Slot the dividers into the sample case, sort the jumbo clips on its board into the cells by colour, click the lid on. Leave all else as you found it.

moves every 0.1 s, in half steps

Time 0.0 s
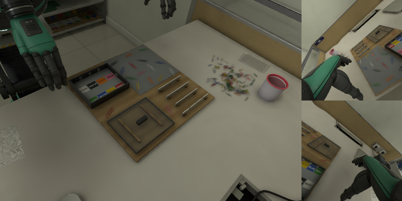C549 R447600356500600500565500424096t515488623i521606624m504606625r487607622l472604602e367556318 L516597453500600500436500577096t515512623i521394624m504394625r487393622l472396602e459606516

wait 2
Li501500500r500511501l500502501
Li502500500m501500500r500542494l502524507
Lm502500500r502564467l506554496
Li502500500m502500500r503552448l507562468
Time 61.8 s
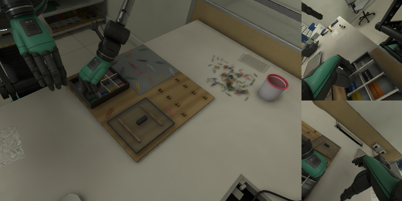C549 R447600356500600500565500424096t515488623i521606624m504606625r487607622l472604602e367557318 L465640381505600505574493567000t515460624i521446623m504446623r490460562l479461556e499547462

L496502498
L498502499
L499502502
L501502503
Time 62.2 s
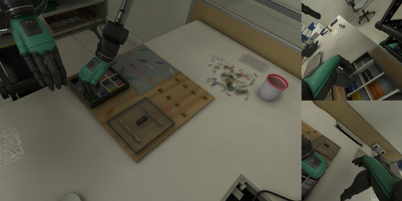C549 R447600356500600500565500424096t515488623i521606624m504606625r487607622l472604602e367557318 L465641381506600505574492567000t515461624i521446623m504446623r490460562l479461556e499546461

L501502503
L501502503
L502502501
L500502500
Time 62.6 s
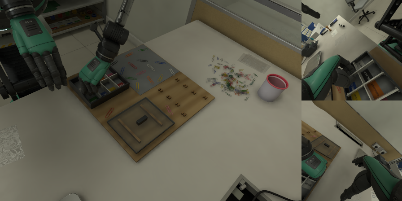C549 R447600356500600500565500424096t515488623i521606624m504606625r487607622l472604602e367557318 L465641381506600505574492567000t515461624i521446623m504446623r490460562l479461556e499547461

L500506500
L498510499
L498510499
hold
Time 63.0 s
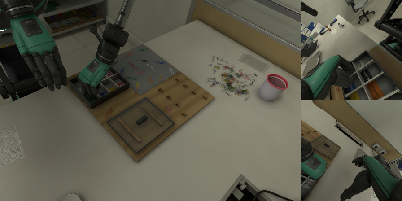C549 R447600356500600500565500424096t515488623i521606624m504606625r487607622l472604602e367557318 L465643381506600505574492567000t515461624i521446623m504446623r490460562l479461556e499547460

hold
L500500500
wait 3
Lt500498499i500502499
Lt500501500i500501500m500501500
Li500499500m500499500
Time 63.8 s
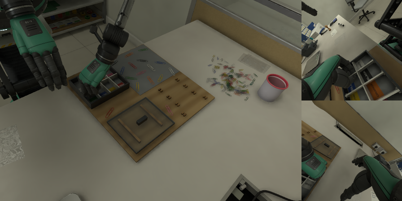C549 R447600356500600500565500424096t515488623i521606624m504606625r487607622l472604602e367557318 L465643381506600505574492567001t515462624i521446623m504446623r490460562l479461556e499547460

Lt500501500i500498500m500498500
Lt500502500i500497500m500497500
Li500497500m500497500
Lt500504500i500498501m500498501r500500501l500500501
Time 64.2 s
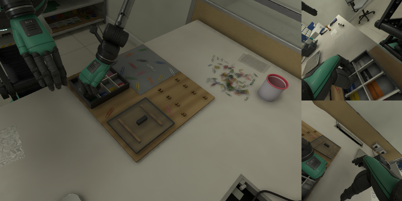C549 R447600356500600500565500424096t515488623i521606624m504606625r487607622l472604602e367557318 L465643381506600505574492567006t515464624i521443623m504443623r490460562l479461556e499547460

Lt500504500i501497501m501497501r500500502l500500502
Li501499501m501496501
Lm501496502
Lm501496502
Lm501496502
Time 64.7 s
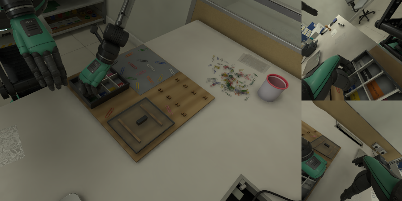C549 R447600356500600500565500424096t515488623i521606624m504606625r487607622l472604602e367557318 L465643381506600505574492567011t515467624i522441624m505441624r490460564l479461558e499547460

hold
L498498499m500496501
L498494499
L498484499
L498468499
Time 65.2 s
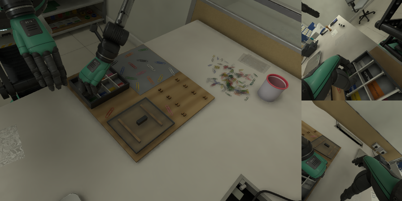C549 R447600356500600500565500424096t515488623i521606624m504606625r487607622l472604602e367557318 L465642381506600505574492567012t515467624i522441624m505438625r490460564l479461558e499547461

L499454502
L499454502t500501501i501498501r500500501l500500501
L499464502502500501500i501497501m501500500r500500502
L500480500t500501500i501497501l500500501e495488502
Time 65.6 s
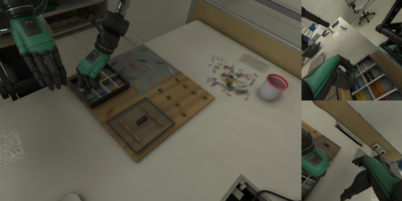C549 R447600357500600500565500424096t515488623i521606624m504606625r487607622l472604602e367557318 L465633381506600505574492567015t515468625i523439625m506437625r490460565l479461559e498545465

Ll500500501
hold
Li501499500
hold
Lt500502501i500497501
Lt500511502i499487503m499506496
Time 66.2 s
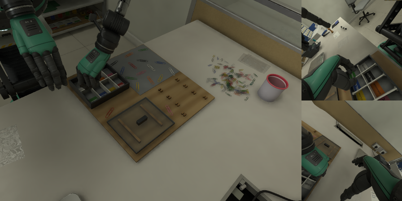C549 R447600356500600500565500424096t515488623i521606624m504606625r487607622l472604602e367557318 L465633381506600506574492567017t515469624i524437625m506437625r490460566l479461560e498543464

Lt500525503i498473503m499518477
Lt501533500i496466499m500518461
Lt501532497i493470496m501510459
Lt500521496m501503475
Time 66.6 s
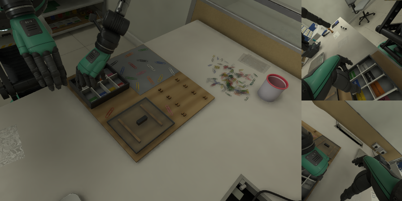C549 R447600356500600500565500424096t515488623i521606624m504606625r487607622l472604602e367557318 L465633381506600506574492567057t515501626i520402626m506457587r490460566l479461560e498543464

Lt500511497i496492497
Li498498499m500500495
hold
hold
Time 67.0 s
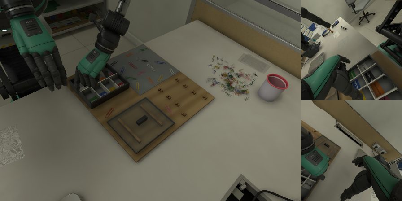C549 R447600356500600500565500424096t515488623i521606624m504606625r487607622l472604602e367557318 L465633381506600506574492567072t515512623i515394623m506456575r490460566l479461560e498543464

hold
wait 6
L506496510t500490502i500510502
L517492523499500502500t500485501i500516501
L530494541t500484499i500517496
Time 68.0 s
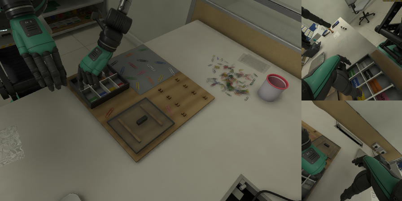C549 R447600356500600500565500424096t515488623i521606624m504606625r487607622l472604602e367557318 L468632384505600505574493567054t515501624i515407625m506456575r490460566l479461560e498544467

L542496558496498503500t500488493i500513490
L548500568496498503500t500488485i501512483
L550502572496498503500t501490485i501511487
L551504575498498504500t501491489i501510493
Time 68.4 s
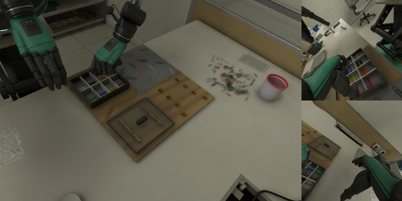C549 R447600356500600500565500424096t515488623i521606624m504606625r487607622l472604602e367557318 L477632397503600502573496568030t516486610i516424608m506456575r490460566l479461560e496555486

L553506576497498505500t501489495i501508499
L551508575497498505500t500497498i500500499m500500499
L549512574500498504500t500498499i500502500
L549514574500498504500t500498500i500502500
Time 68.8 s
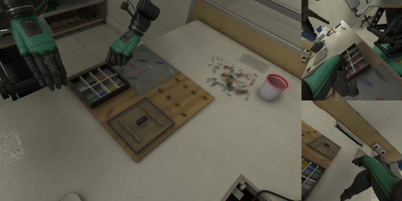C549 R447600357500600500565500424096t515488623i521606624m504606625r487607622l472604602e367557318 L487634411499600499572501569023t516480606i517428608m506456574r490460566l479461560e486583504

L551516575501498503500
L552520573499498502500t500497500m500500501
L548526568499498502500i500502499m500501500e462532521
L534542547t501496499i501504499m500500498r500500498l500500498
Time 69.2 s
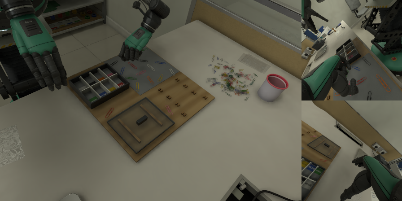C549 R447600356500600500565500424096t515488623i521606624m504606625r487607622l472604602e367557318 L497638424498600497571504570017t516476606i517431607m506457574r490460566l479461560e476597510

L516552525502500501500t500501500i500501500m501500500r499500500l501500500
L505546507t500498499i500502499m500500499r500500499l500500499
L501530503t500500501i499498500m500500502r500500501l500500501
L502514501
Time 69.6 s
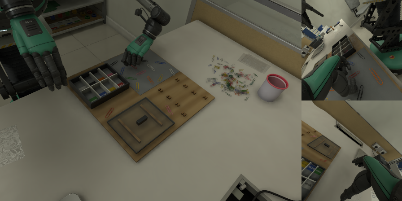C549 R447600356500600500565500424096t515488623i521606624m504606625r487607622l472604602e367557318 L498647425497600497571504570015t517475606i517432607m506457574r490460565l478461559e474598510

Lt500501500m500500501
L500500500i500499501
hold
hold
L500506500
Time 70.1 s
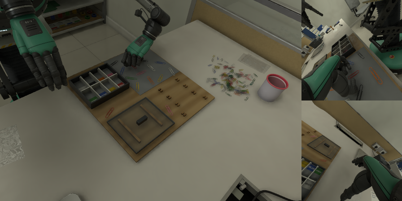C549 R447600356500600500565500424096t515488623i521606624m504606625r487607622l472604602e367557318 L498647425497600497571504570017t517475606i517431608m506457574r490460566l478461559e474598510

L500514500
L500516500
L500510500
hold
